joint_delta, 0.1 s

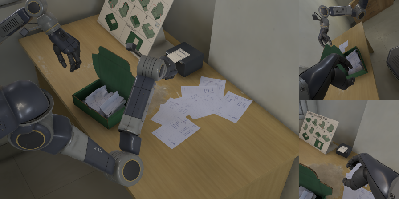R joints 34 48 -43 91 41 -74 29, 609 -142 170, 12 42 -90, 99 0 14, 34, tips 15 22 124, 23 71 126, 6 72 125, -10 40 66, -22 39 60. L joints 50 58 -60 100 86 -91 -40, 442 141 157, 2 -4 -100, -18 98 -4, 26, tips 15 -27 124, 23 -68 125, 6 -68 125, -10 -40 65, -21 -39 59. Torso joints 494. Base. Camera -221 -884 1060, 54 51 -67, 68 -73 0

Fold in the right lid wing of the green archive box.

R501497499502499501500499t500500500i500500500m500500500l500500500 L392525474450485526502504t499502501i501498500m500498500r500500501l500500501 B500500500
